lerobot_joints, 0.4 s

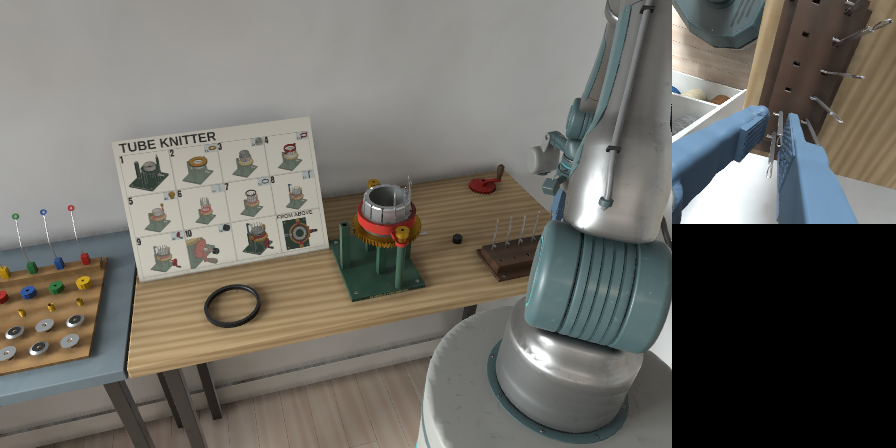R joints 21 36 117 0 27 53, 476 -169 83, -1 0 -100, 96 28 -1, 17. Torso joints 187. Base. Camera -370 258 727, 80 4 -60, 4 -100 -3
{"j1.pos": 20.7, "j2.pos": 35.9, "j3.pos": 117.3, "j4.pos": -0.3, "j5.pos": 27.0, "j6.pos": 53.1, "grip.pos": 19, "t1.pos": 187.3, "forward.pos": 0.0, "left.pos": 0.0, "turn_left.pos": 0.0}

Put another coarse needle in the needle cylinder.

{"j1.pos": 20.5, "j2.pos": 35.8, "j3.pos": 117.3, "j4.pos": -0.3, "j5.pos": 27.0, "j6.pos": 53.3, "grip.pos": 19, "t1.pos": 187.3, "forward.pos": 0.0, "left.pos": 0.0, "turn_left.pos": 0.0}
